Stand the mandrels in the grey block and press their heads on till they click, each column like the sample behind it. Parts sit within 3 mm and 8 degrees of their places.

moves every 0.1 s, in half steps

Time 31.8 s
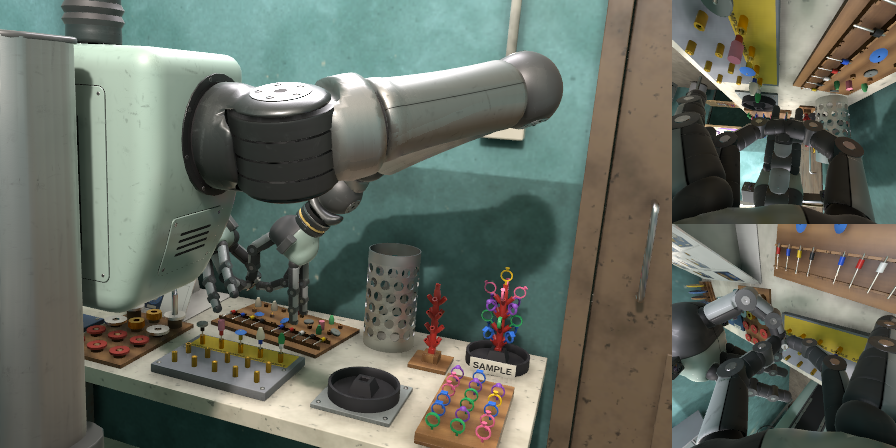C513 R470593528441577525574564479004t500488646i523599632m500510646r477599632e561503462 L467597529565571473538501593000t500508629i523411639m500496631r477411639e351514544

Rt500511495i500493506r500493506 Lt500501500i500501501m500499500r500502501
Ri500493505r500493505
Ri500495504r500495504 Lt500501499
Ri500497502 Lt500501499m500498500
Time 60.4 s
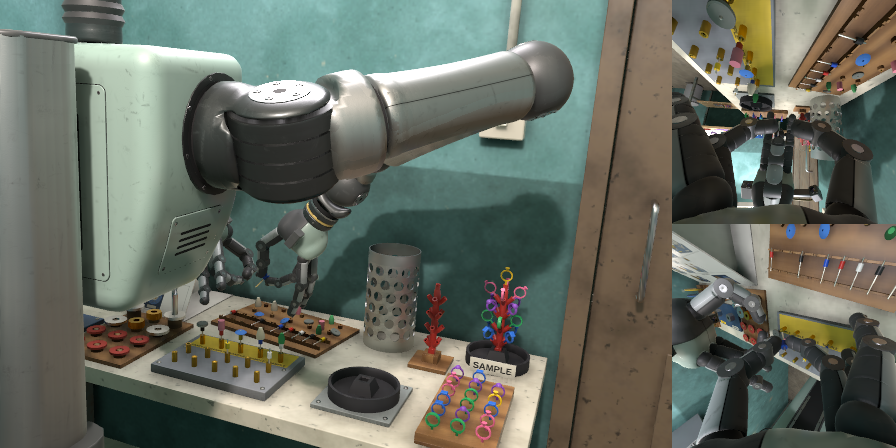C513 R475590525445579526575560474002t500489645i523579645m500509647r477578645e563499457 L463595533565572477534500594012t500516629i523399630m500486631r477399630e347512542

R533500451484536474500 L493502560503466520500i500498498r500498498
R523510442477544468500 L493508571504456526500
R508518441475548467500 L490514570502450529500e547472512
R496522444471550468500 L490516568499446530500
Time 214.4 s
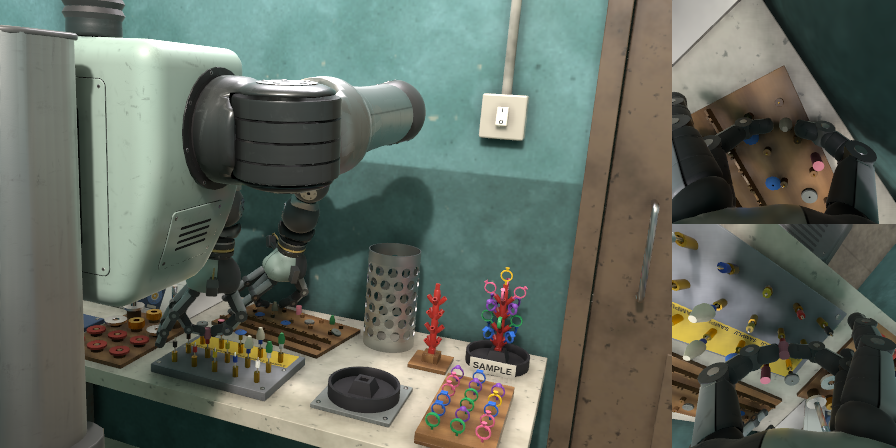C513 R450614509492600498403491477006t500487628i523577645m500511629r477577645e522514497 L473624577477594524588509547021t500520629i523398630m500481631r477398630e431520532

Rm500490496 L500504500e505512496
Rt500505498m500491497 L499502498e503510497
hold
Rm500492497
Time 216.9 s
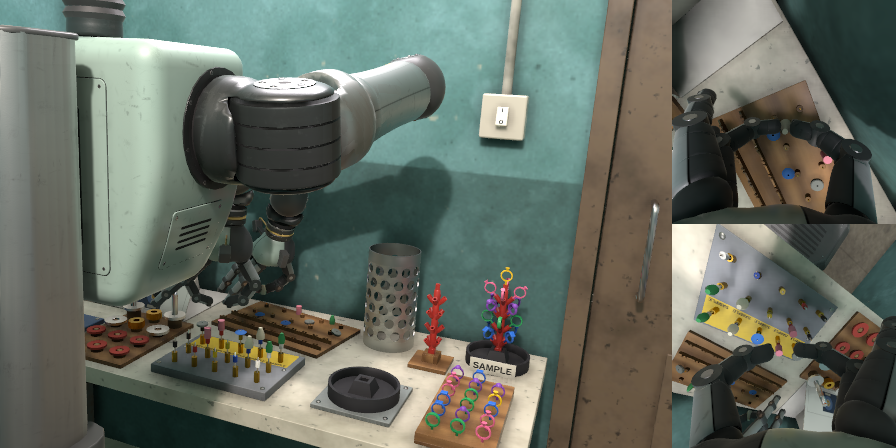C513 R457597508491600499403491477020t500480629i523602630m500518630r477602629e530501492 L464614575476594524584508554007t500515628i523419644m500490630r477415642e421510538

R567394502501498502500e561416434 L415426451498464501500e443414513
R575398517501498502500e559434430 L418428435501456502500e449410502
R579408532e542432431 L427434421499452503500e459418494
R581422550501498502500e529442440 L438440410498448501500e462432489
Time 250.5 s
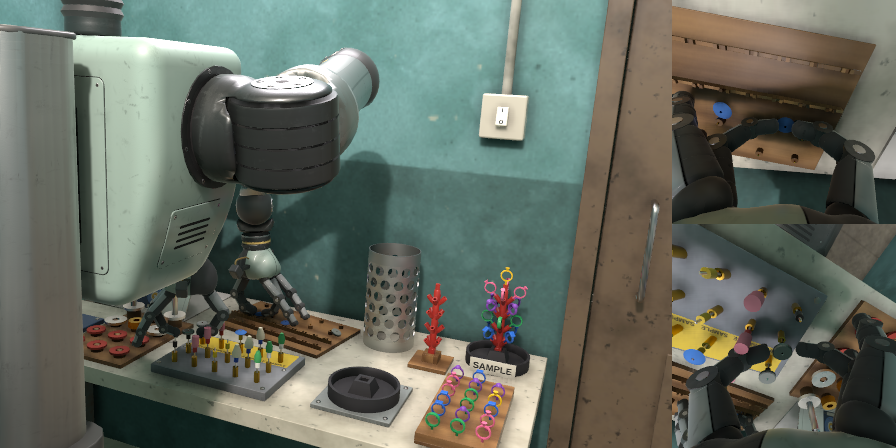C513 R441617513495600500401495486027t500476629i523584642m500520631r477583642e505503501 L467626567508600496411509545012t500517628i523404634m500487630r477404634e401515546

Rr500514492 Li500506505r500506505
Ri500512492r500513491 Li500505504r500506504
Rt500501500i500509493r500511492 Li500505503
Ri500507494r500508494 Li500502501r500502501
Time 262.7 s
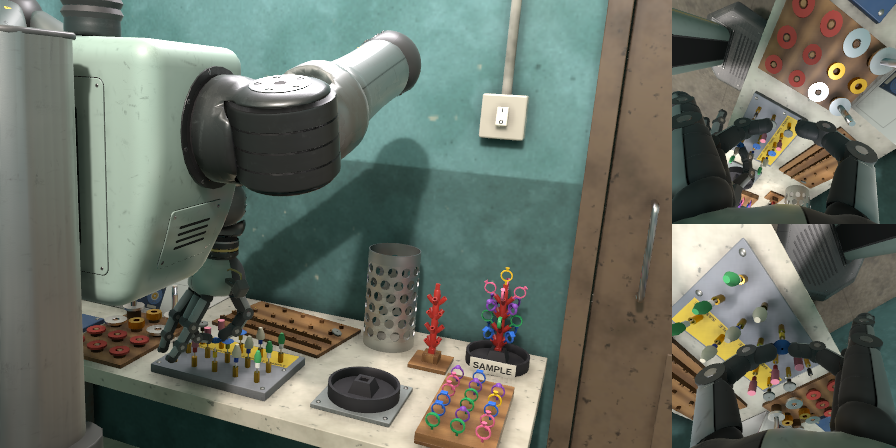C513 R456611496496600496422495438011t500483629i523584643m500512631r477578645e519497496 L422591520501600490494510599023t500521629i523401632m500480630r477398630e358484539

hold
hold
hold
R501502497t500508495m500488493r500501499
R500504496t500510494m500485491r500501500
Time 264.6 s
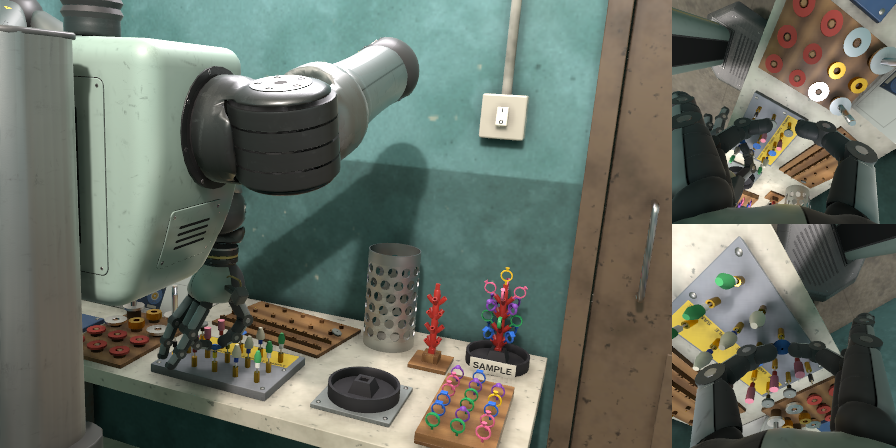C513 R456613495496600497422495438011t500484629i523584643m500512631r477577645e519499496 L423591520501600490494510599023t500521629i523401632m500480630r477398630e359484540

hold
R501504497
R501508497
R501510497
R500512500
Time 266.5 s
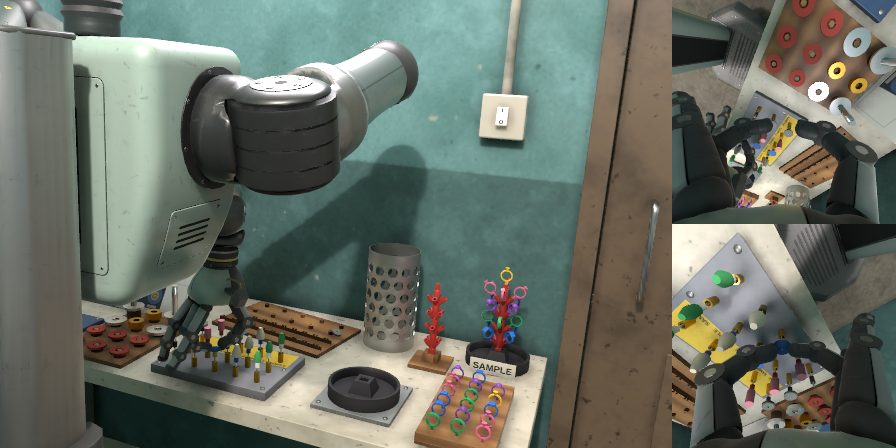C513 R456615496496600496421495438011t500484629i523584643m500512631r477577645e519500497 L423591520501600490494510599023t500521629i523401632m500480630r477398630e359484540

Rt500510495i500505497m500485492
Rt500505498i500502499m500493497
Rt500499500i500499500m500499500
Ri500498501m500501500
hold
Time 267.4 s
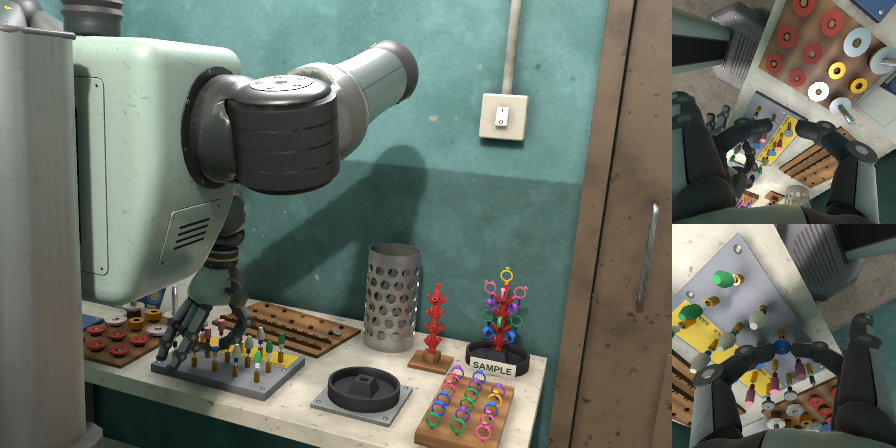C513 R456615496496600497422495438017t500481629i523583644m500516631r477581643e519500497 L423591520501600490494510599023t500521629i523401632m500480630r477398630e359484540

Ri500517488r500513492
Rr500515490
Ri500509493r500512492
Rm500500499r500509494
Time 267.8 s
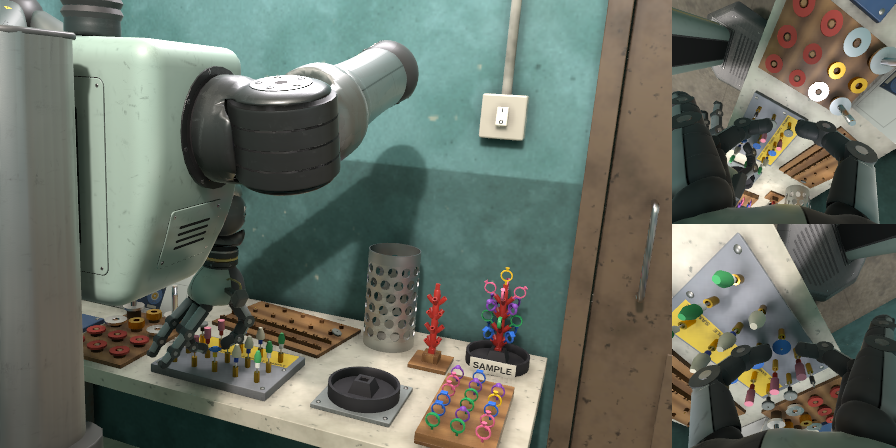C513 R456615496496600496422495438024t500478629i523597634m500520631r477598633e519500497 L423591520501600490494510599023t500521629i523401632m500480630r477398630e359484540

R501492497500502500500t500501500i500504497
R501480497500506500500t500501500r500501499
R507474502501518502500
R514476510499530503500i500504496r500501498
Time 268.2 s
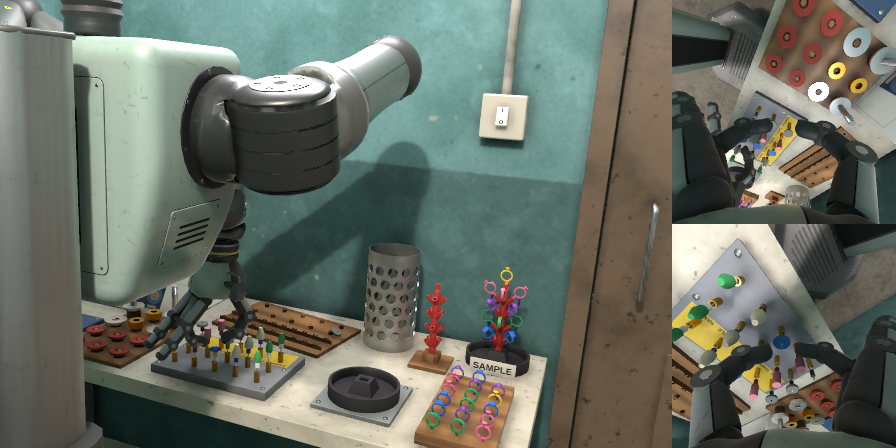C513 R456611496495600497418494444023t500479629i523598633m500519630r477601631e521498495 L423591520501600490494510599023t500521629i523401632m500480630r477398630e359484540

R528480524498544501500i500504496
R542484538496556501500r500504497
R549488545497562503500e553500471
R555492550499564503500
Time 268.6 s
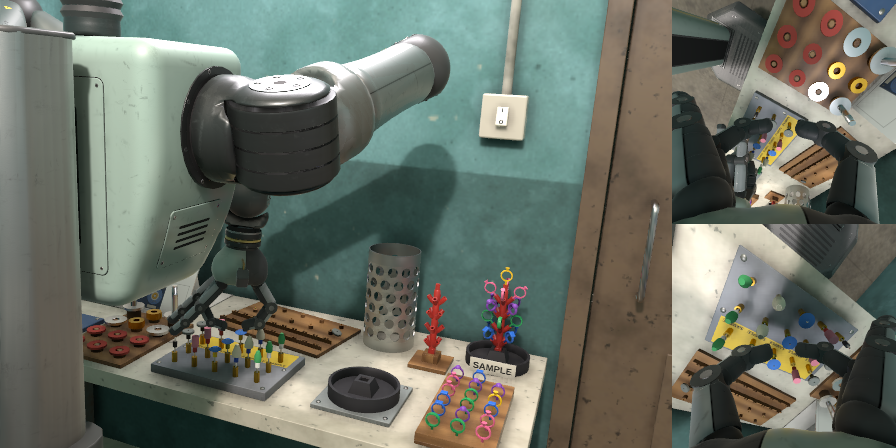C513 R464608504493600497402492481023t500479629i523598633m500519630r477602630e531498490 L423591520501600490494510599023t500521629i523401632m500480630r477398630e359484540

R557496553499564503500r500501499
R559500555499564503500
R562502556499564503500
R562504556499562503500e534512476
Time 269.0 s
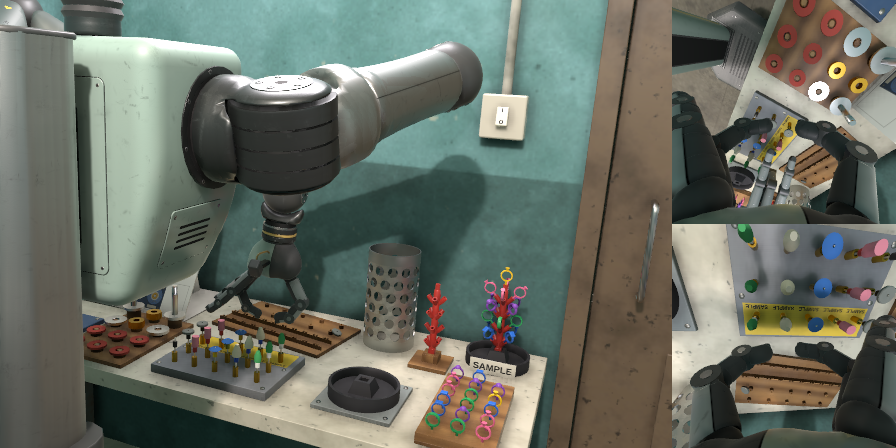C513 R477608517490599500405490529023t500479629i523598633m500519630r477603629e541501484 L423591520501600490494510599023t500521629i523401632m500480630r477398630e359484540

R562508558499564503500e527514481
R560508556501562504500e522522485
R560510556503562503500e522524485
R559514555503564503500e515524490
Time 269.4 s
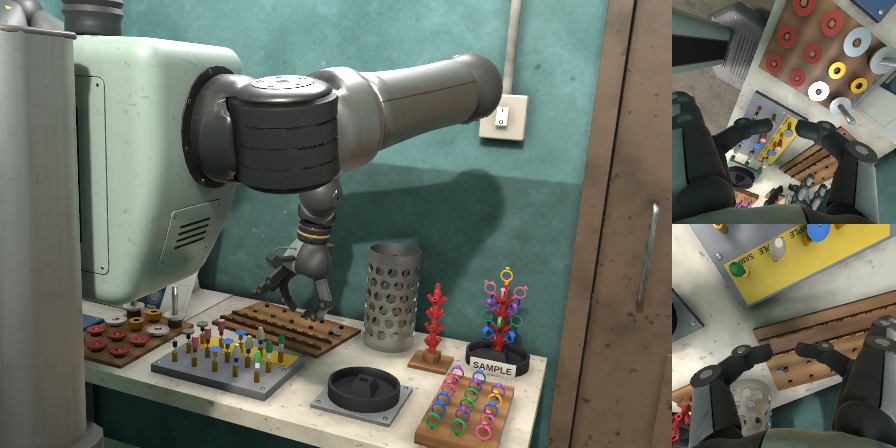C513 R491610530488599505430488570023t500479629i523598633m500519630r477603629e547504480 L423591520501600491494510599023t500521629i523401632m500480630r477398630e359484540

R557516553501564502500
R554518552503564501500
R547522546503562503500
R540524538503558503500
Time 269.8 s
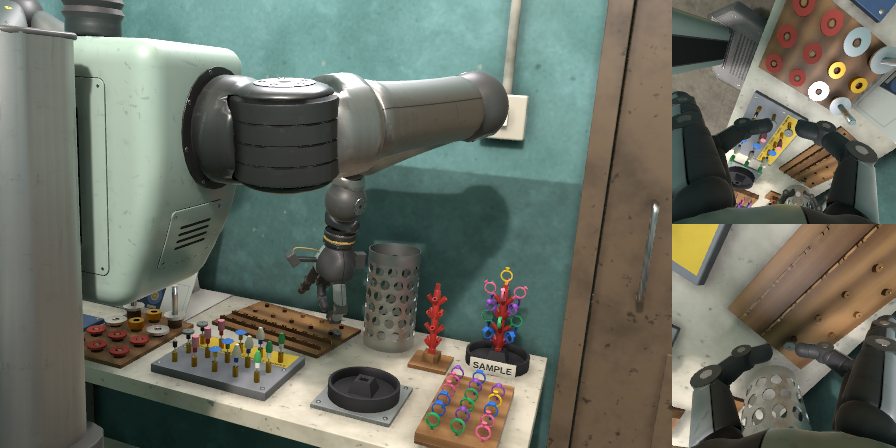C513 R503614542490599512471486595023t500479629i523598633m500519630r477603629e549511479 L423591520501600491494510599023t500521629i523401632m500480630r477398630e359484539

R529524525503548501500
R515524511504536499500
R503524503504520499500e498514505
R500526500
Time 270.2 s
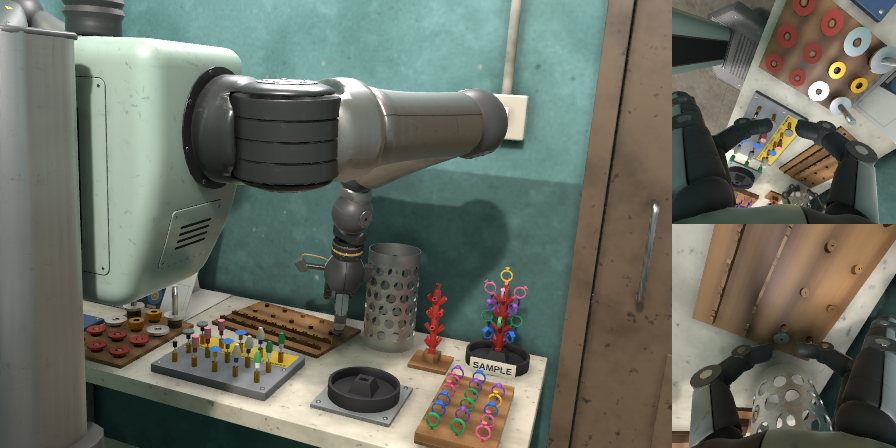C513 R507620546494599515499484599023t500479629i523598633m500519630r477603629e549516479 L423591520501600490494510599023t500521629i523401632m500480630r477398630e359484540

R499518498
R501508497500500500500
hold
hold
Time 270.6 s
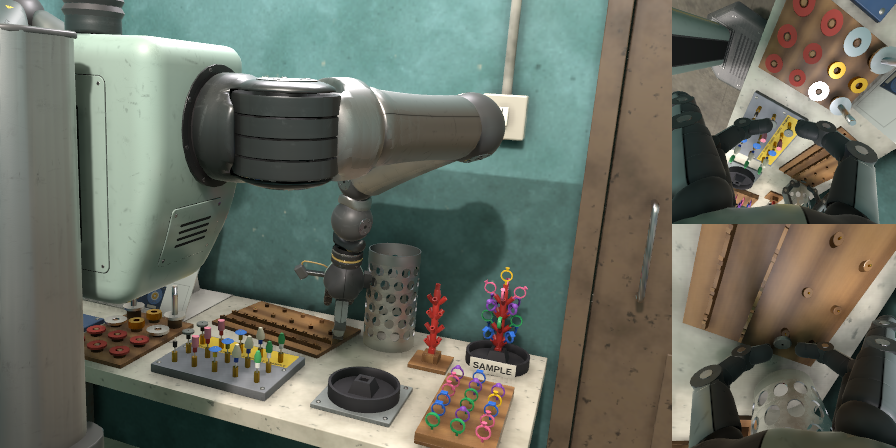C513 R507623546494599516500484599023t500479629i523598633m500519630r477603629e549517480 L423591520501600490494510599023t500521629i523401632m500480630r477398630e359484540

hold
hold
R499502498
R499506498499500503500
R499508498
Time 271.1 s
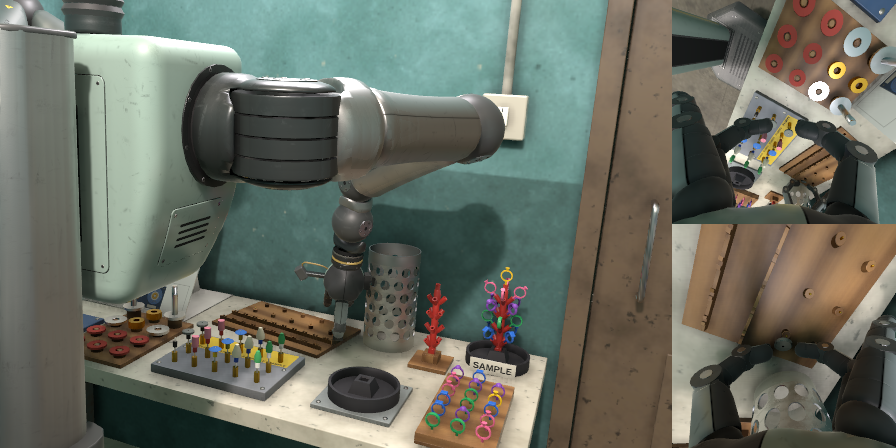C513 R507624546493599515500485599023t500479629i523598633m500519630r477603629e549518480 L423591520501600490494510599023t500521629i523401632m500480630r477398630e359484540

R500508500
R499506498
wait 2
Rt500501500m500499500
Rt500505500m500495500
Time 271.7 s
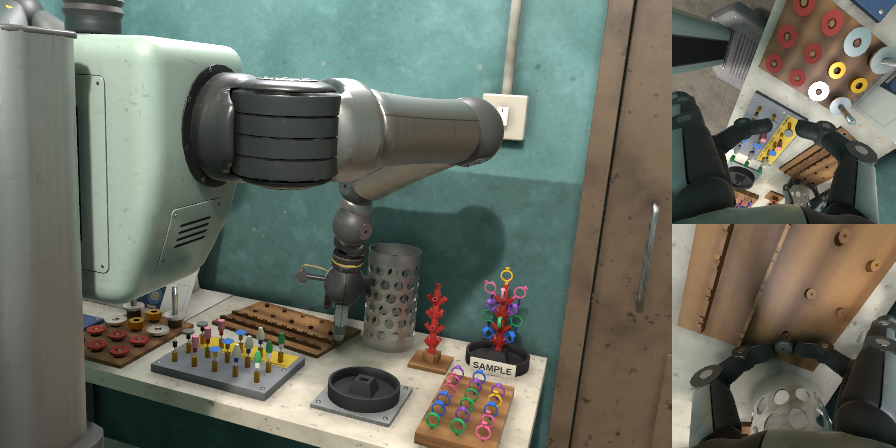C513 R507625546493599515500485599023t500479629i523598633m500519630r477603629e549519480 L423591520501600491494510599023t500521629i523401632m500480630r477398630e359484540

hold
Rm500495500
Rt500503500m500495500
Rt500499500m500498499r500499501
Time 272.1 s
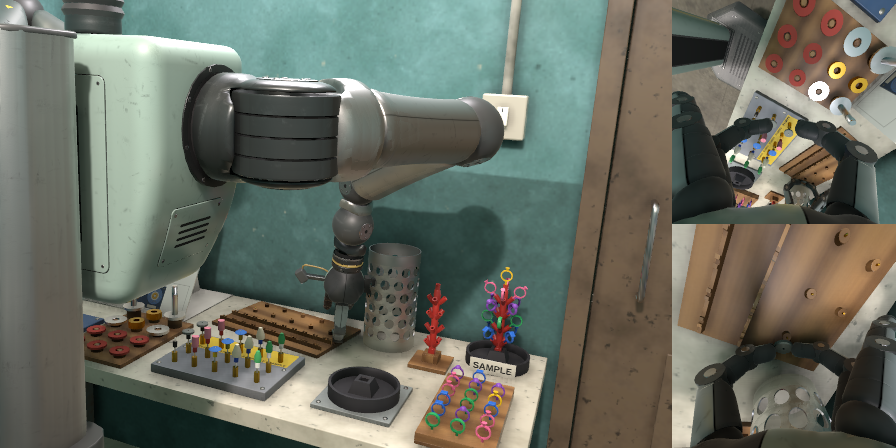C513 R507625546493599515500485599015t500482629i523598633m500515631r477603629e549519480 L423591520501600491494510599023t500521629i523401632m500480630r477398630e359484540

R499500498t500501498i500502498m500495497r500496504
Ri500499500m500496497r500494505
Rt500504498i500499501m500495498r500494505
Ri500499500r500495504
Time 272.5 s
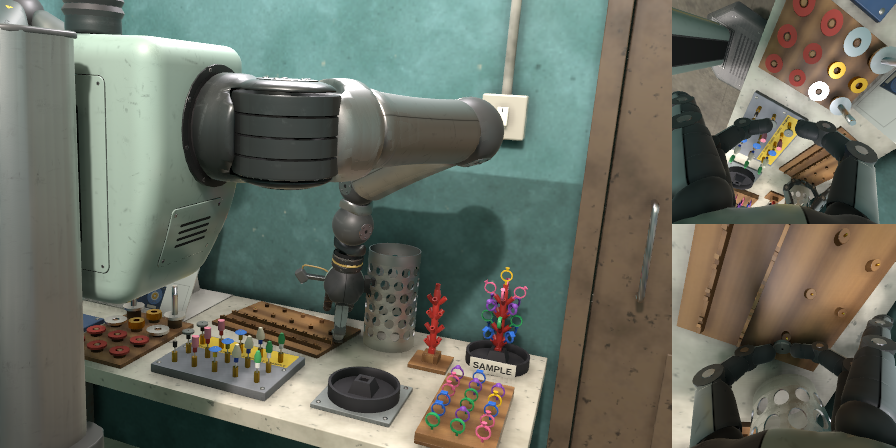C513 R507625546493599515500485599014t500482628i523595636m500514630r477598633e549519480 L423591520501600490494510599023t500521629i523401632m500480630r477398630e359484540

Ri500501499r500495504
Ri500499500m500495498r500495503
Rt500504498i500494504m500493497r500495503
R499496498500498500500t500505498r500495503 L497498499
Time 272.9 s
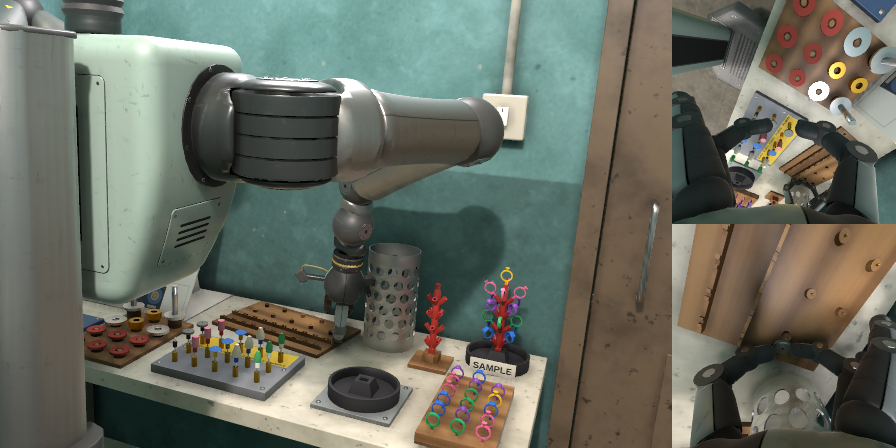C513 R507625546493599515500485599014t500482628i523594636m500514630r477591638e549519480 L423591520501600490494510599023t500521629i523401632m500480630r477398630e359484540

R496482500501494497500i500493504m500492497r500493504 L484498504
R492466501500488496500i500493504r500493504 L471500509
R478464500500474496500i500493504r500493504 L468500510
R465472498499458496500i500493504r500493504 L469498509e465516492
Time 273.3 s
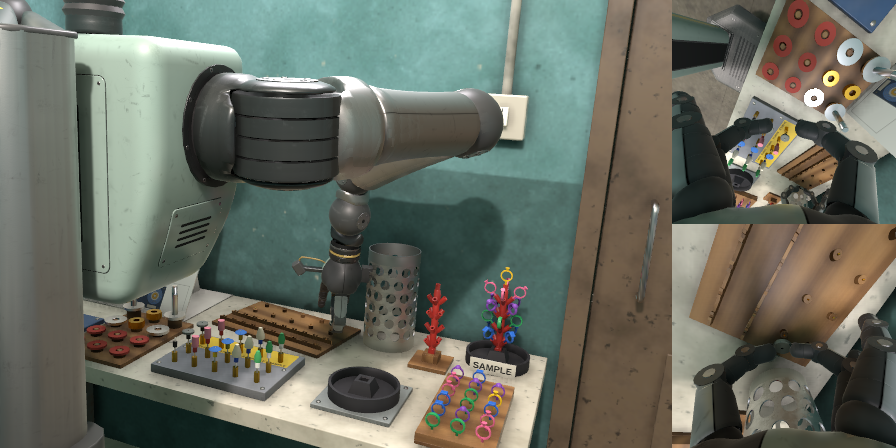C513 R505620546493599515488485598014t500482629i523585641m500514630r477584642e548515481 L418591521501600490494510599023t500521629i523401632m500480630r477398630e353485538

R452476492498446494500t500506497i500493504r500494503e471472524 L482498505e477516496
R445474485500436494500e470466522
R441474480502432493500e471466520
R441478475502434493500e469472520
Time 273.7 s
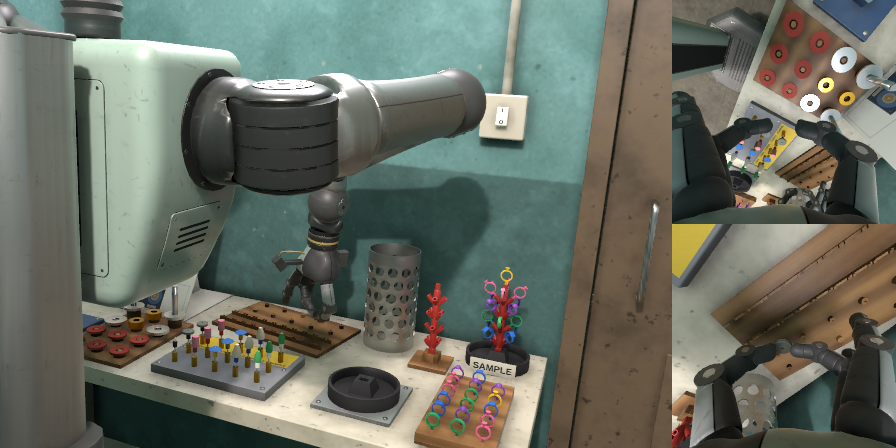C513 R493615543492599511445486582014t500482629i523579645m500514630r477579645e542508485 L416591522501600490494510599023t500521629i523401632m500480630r477398630e349487538

R440480471502434495500e467476521 L501498497
R441482469502434495500e468476518
R441482469502432495500e468474517
R441482469505432496500e469476514
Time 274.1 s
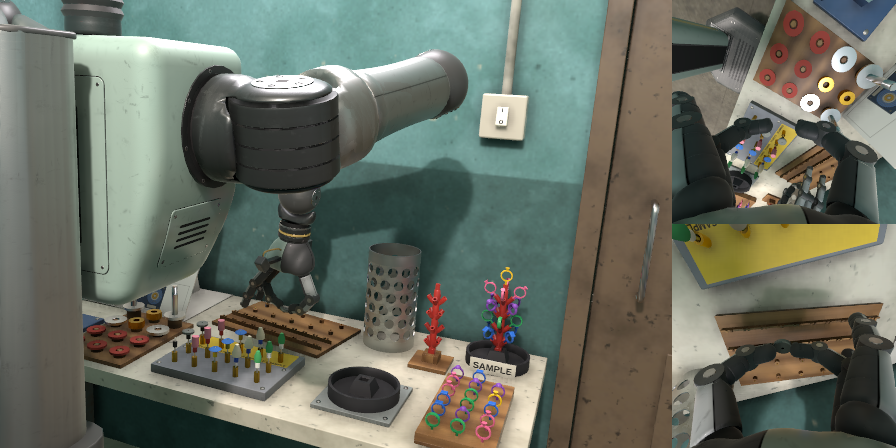C513 R480611537492599509411489543014t500482629i523578645m500514630r477579645e535502489 L416591522501600490494510599023t500521629i523401632m500480630r477398630e350487538

R440484467505434496500e469478514
R442484464505434496500e469480514
R443486464506432498500e470478511
R443486464506432500500e471478509
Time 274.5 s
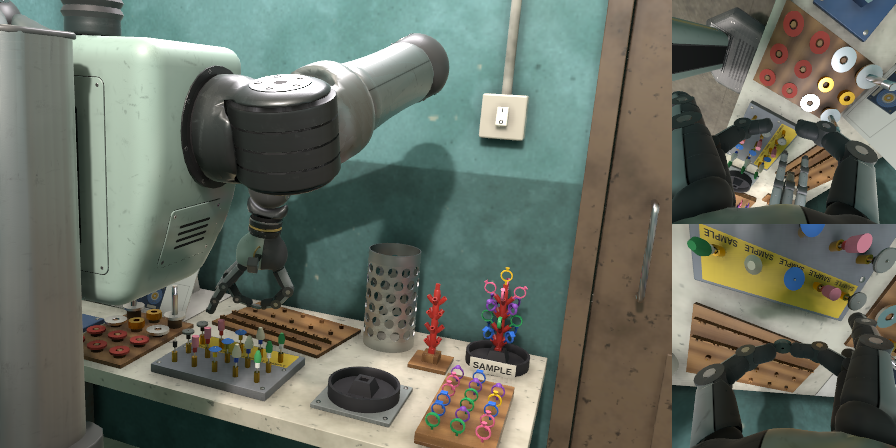C513 R467608530490599508401491493014t500483629i523578645m500514630r477579645e528497491 L416591522501600490494510599023t500521629i523401632m500480630r477398630e350487538

R445488463506434500500e471480509
R448488464507434502500e475484507
R450490463507434502500e477486507
R450490463507434502500e471484507
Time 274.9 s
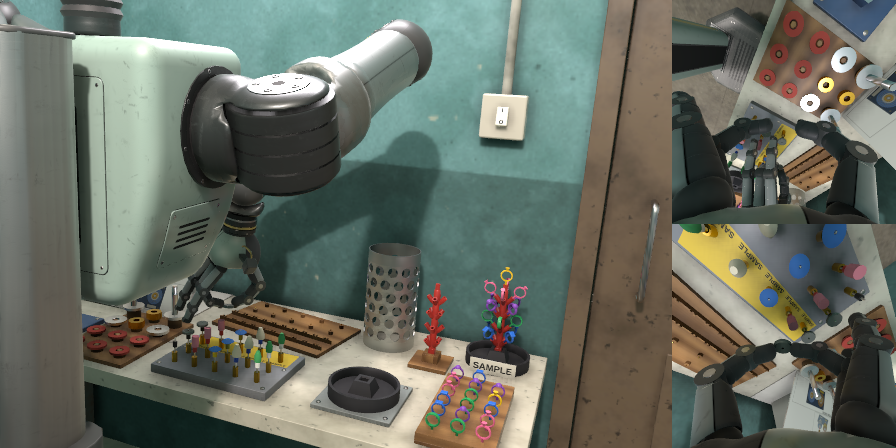C513 R455605522486599507417492444014t500483629i523578645m500514630r477579645e522492493 L416591522501600490494510599023t500521629i523401632m500480630r477398630e350487538

R452490463506432504500
R454492462506432504500
R456494463506432504500
R460498462504432505500
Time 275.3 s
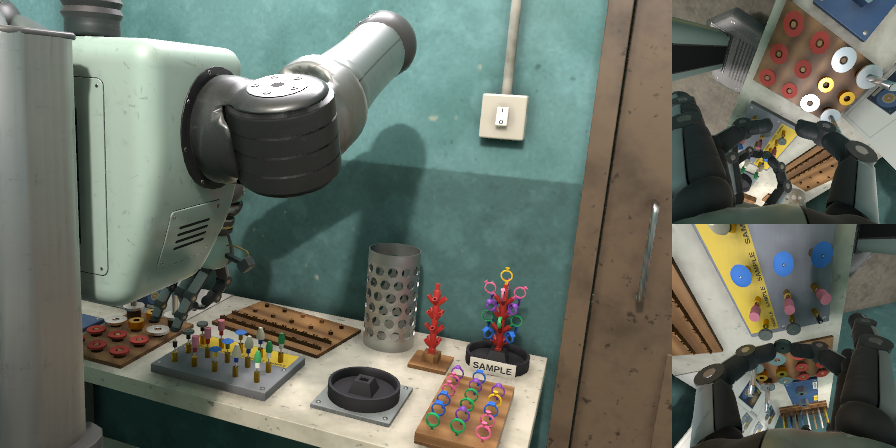C513 R444604515481598503457494410014t500483629i523578645m500514630r477579645e516490495 L416591522501600490494510599023t500521629i523401632m500480630r477398630e350487538

R465500464505434507500e476492505
R469502465505434507500
R476504466503434507500 L501498497
R486508469501434508500
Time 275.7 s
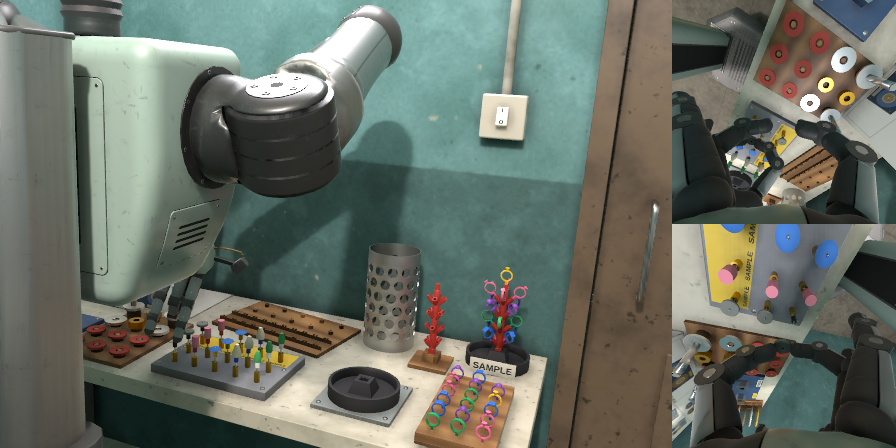C513 R436605506477597493513496401014t500483629i523578645m500514630r477579645e511489496 L416591522501600490494510599023t500521629i523401632m500480630r477398630e350487538

R498510477500444506500
R506514483501458504500
R507520489501476502500e487506505
R504524494501490502500
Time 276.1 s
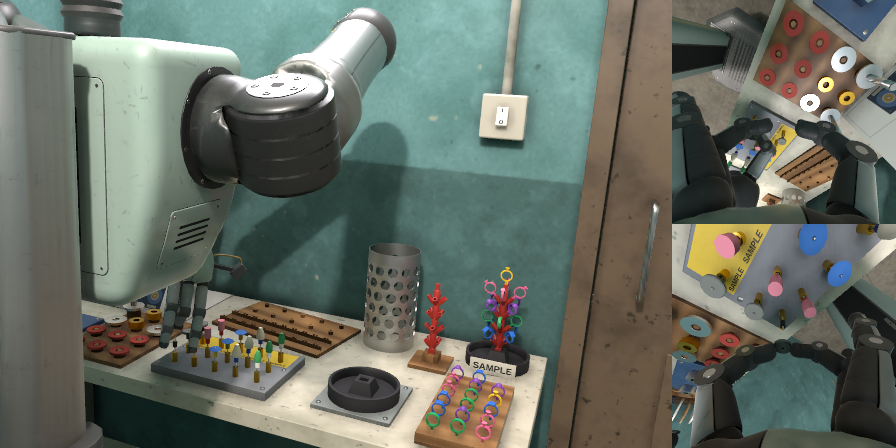C513 R437608503477596487539497408014t500483629i523578645m500514630r477579645e509489497 L416591522501600490494510599023t500521629i523401632m500480630r477398630e350487538

R501514497
R503504497500500500500
hold
hold
Rt500507496i500500499m500491495
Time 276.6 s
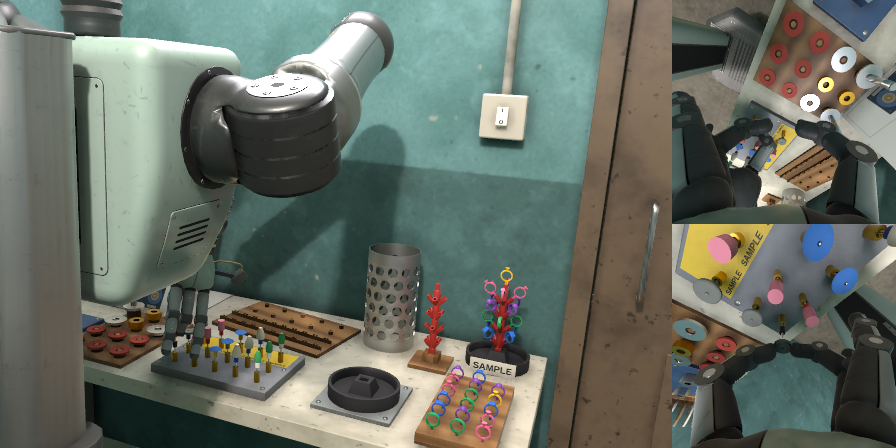C513 R437610503477596487540497408014t500483629i523578645m500514630r477579645e509490497 L416591522501600490494510599023t500521629i523401632m500480630r477398630e350487538

R503502497t500510494i500501499m500486492r500501500
R506506498i500501499m500485492r500500499
R504508499t500511494m500484492r500499500
R501508497t500508496i500499501m500489495
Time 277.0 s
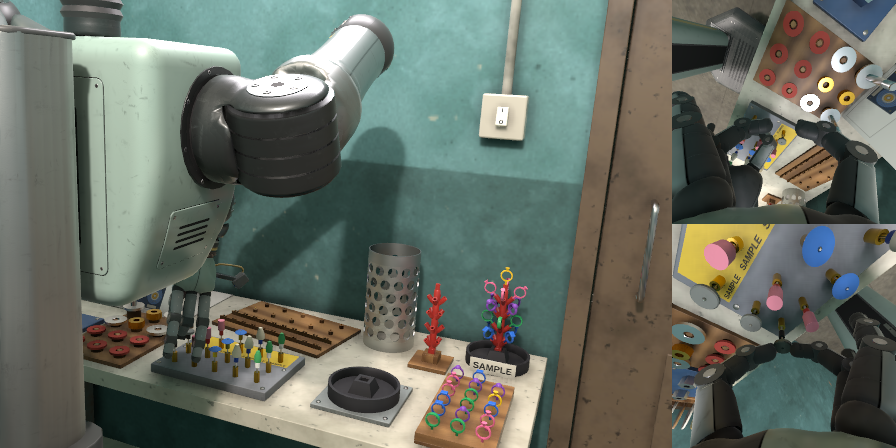C513 R438612503477596487540497408014t500483629i523579644m500514631r477578645e509491497 L416591522501600490494510599023t500521629i523401632m500480630r477398630e350487538

R501506497t500506497m500493497r500499501
R499506498
R499506498i500499500
R501506497
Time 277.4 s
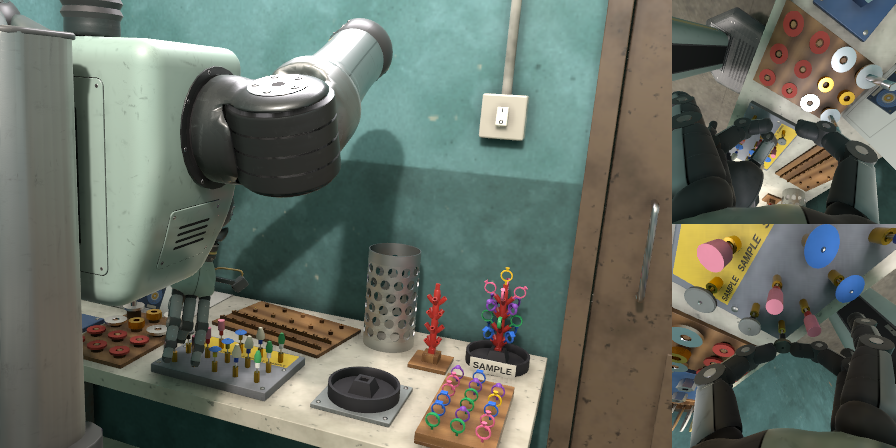C513 R438614503477596487540497408014t500483629i523577645m500514631r477577645e509493498 L416591522501600490494510599023t500521629i523401632m500480630r477398630e350487538

R501504497
R501504497
R501504497
R501504497
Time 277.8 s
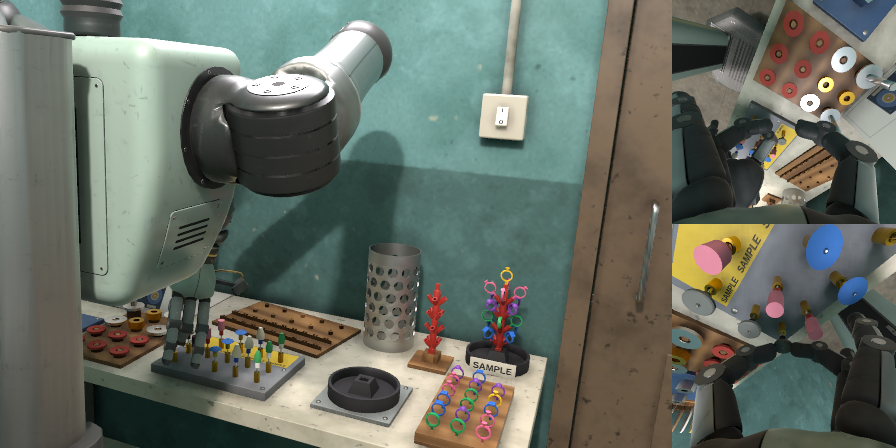C513 R438615503477596487540497408014t500483629i523577645m500514631r477577646e509493498 L416591522501600490494510599023t500521629i523401632m500480630r477398630e350487538

Rt500507496m500491495
Rm500489494
R501498497t500509496m500486493r500501500
Rt500509495
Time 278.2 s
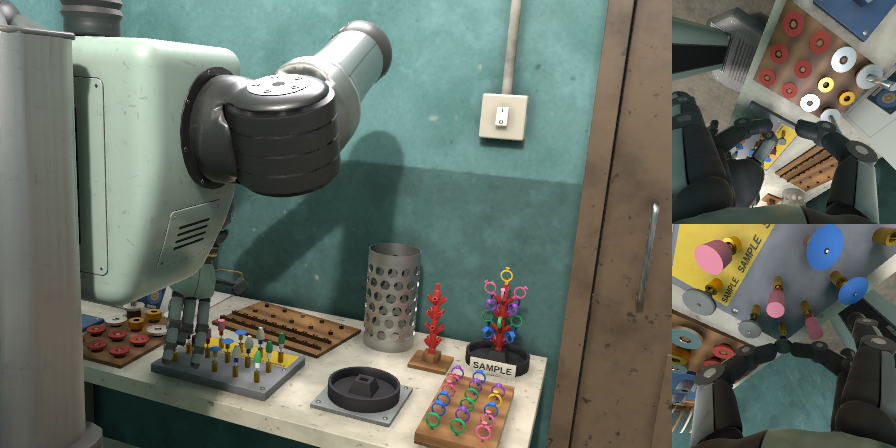C513 R438614503477596487540497408014t500483629i523577645m500514631r477578645e509494498 L416591522501600490494510599023t500521629i523401632m500480630r477398630e350487538

hold
hold
hold
hold
R503502497t500506497i500499501m500492496
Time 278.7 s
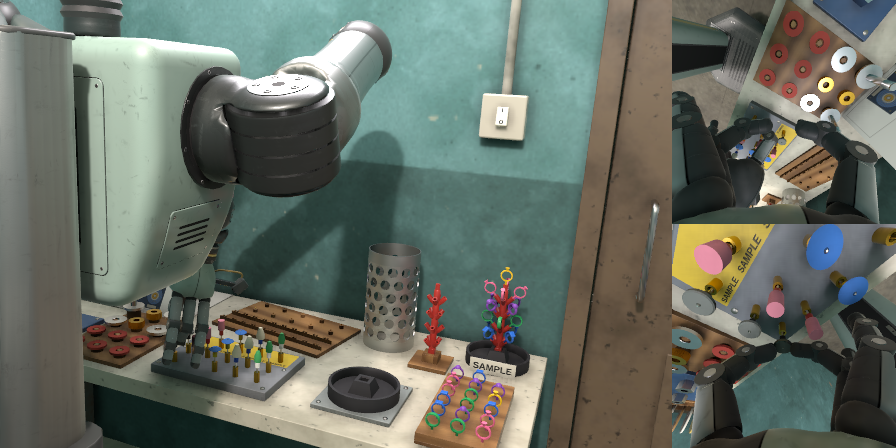C513 R437614503477596487540497408014t500483629i523577645m500514631r477578645e509494498 L416591522501600490494510599023t500521629i523401632m500480630r477398630e350487538

R503508497t500505497
R500512496t500506497m500491496r500500499
R500512496t500507497i500501500m500489495
R502512495t500508496m500488495
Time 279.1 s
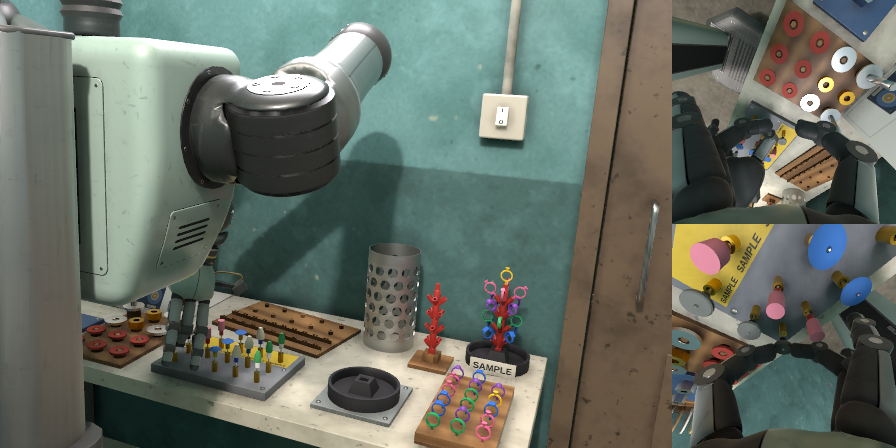C513 R437615503476596487540498408013t500483628i523577646m500514630r477578645e509494498 L416591522501600491494510599023t500521629i523401632m500480630r477398630e350487538

Rt500509496i500501499m500487495
Rm500486494
R502510495t500511495m500485493
Rr500499501
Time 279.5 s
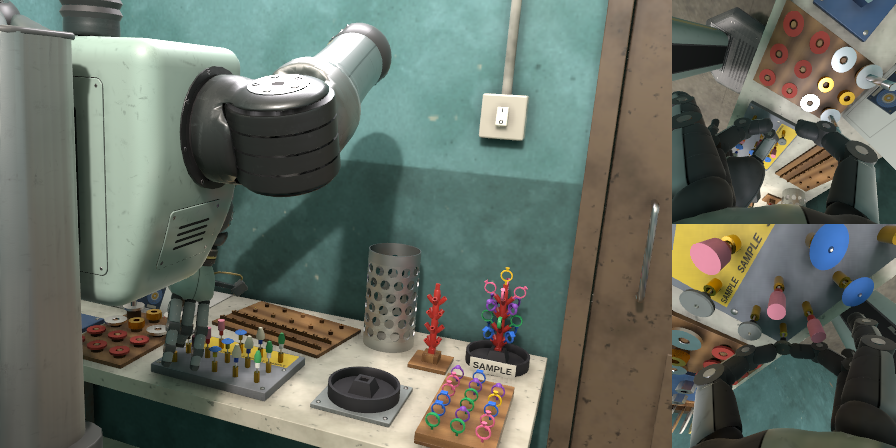C513 R437615503476596487540498408013t500483628i523577645m500514629r477578645e509494498 L416591522501600490494510599023t500521629i523401632m500480630r477398630e350487538

R504510494
hold
hold
hold
R502512495
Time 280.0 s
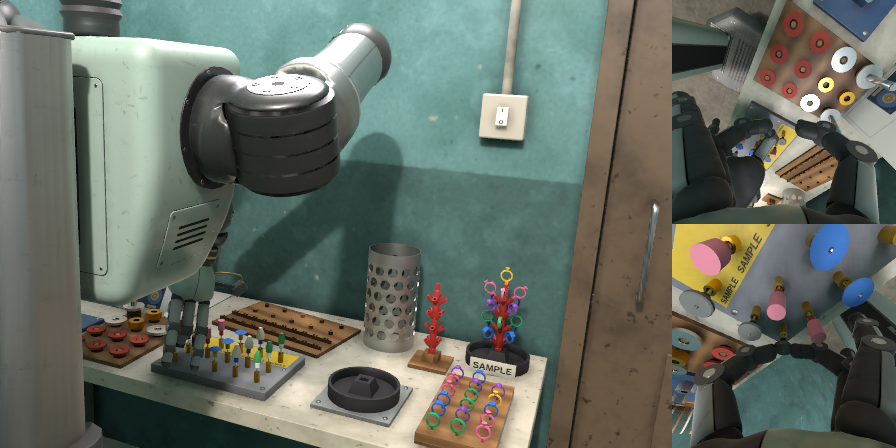C513 R437616503476596488540498408013t500483628i523578645m500514629r477577645e509495498 L416591522501600490494510599023t500521629i523401632m500480630r477398630e350487538

R502512495497500499500
R504512494t500510496m500484493
hold
R504514494499500498500
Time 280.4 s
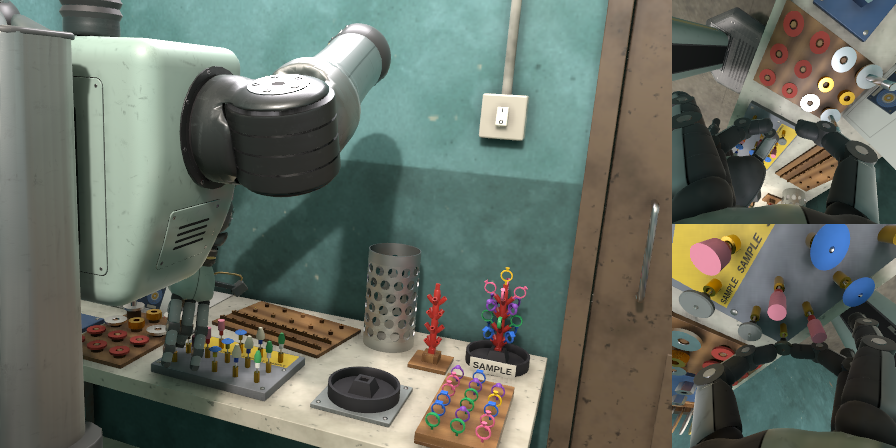C513 R437616504476596487540497408013t500483628i523578645m500514629r477577645e508495499 L416591522501600491494510599023t500521629i523401632m500480630r477398630e350487538

hold
R504512494
hold
hold
